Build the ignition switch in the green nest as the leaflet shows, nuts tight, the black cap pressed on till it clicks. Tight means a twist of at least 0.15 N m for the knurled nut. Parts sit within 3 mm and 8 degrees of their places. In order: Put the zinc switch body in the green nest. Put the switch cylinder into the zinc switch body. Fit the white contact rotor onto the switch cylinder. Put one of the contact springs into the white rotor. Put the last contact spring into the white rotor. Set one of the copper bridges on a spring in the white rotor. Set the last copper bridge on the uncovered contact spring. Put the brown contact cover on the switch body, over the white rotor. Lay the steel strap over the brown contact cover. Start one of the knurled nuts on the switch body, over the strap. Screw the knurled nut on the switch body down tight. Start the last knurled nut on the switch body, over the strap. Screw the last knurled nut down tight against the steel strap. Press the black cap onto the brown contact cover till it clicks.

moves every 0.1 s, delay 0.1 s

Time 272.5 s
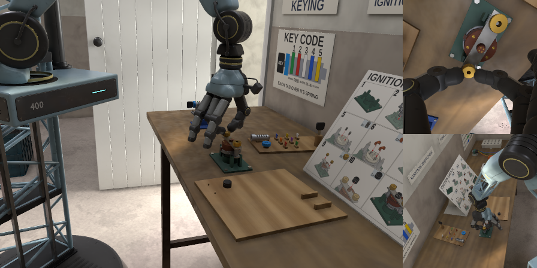C519 R521574470500600500422500438014t500479658i530596676m500516661r470596676e453415495

R500500501500529500500
R500500500499527500500
R500500501499517500500
R500500500
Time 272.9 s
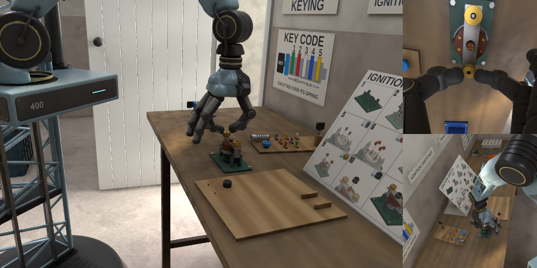C519 R521574470500600500404500472014t500479658i530594676m500516661r470594676e453417501

hold
hold
Rt500511494m500482489
Rt500504498m500493497
Rt500499500m500500501
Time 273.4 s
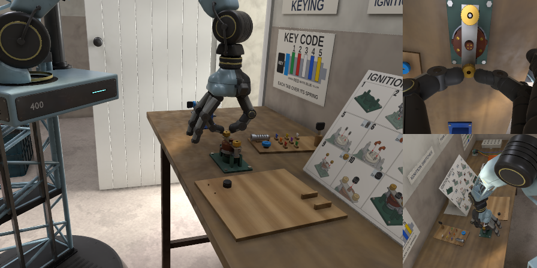C519 R521574470500600500404500474014t500479659i530594677m500516661r470595676e453417502

Rm500501500
Rt500499500
Rt500498500m500502500
Rt500496500i500502499m500504500r500502499
Rt500496500i500511494m500507500r500511495
